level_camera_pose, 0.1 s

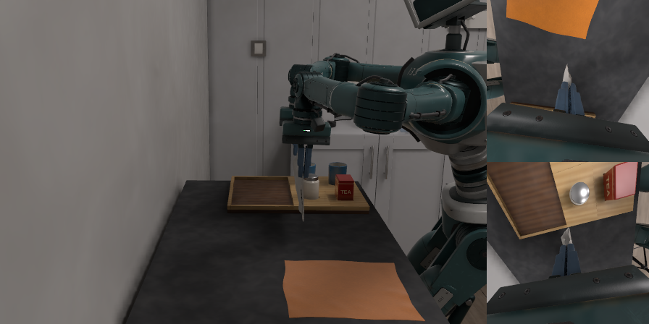R 153 355 1474, -3 100 -1, 100 3 -5, 2. L 145 354 1254, -3 100 0, -100 -3 4, 2. Base. Camera 543, 0 25 97, 100 0 0
R538589618497600499600503495002 L536589564497600500400497504002 B500500500

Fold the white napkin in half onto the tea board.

R528590628493600500600507496000 L526589573493600500400493503005
